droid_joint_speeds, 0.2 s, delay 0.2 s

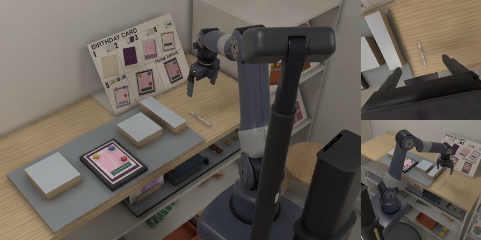R joints 28 30 81 4 62 -26, 497 -216 159, 14 -1 -99, -6 -100 0, 110. Torso joints 460. Base. Camera -430 838 1152, 54 -55 -64, -71 -70 0

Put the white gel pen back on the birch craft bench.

done
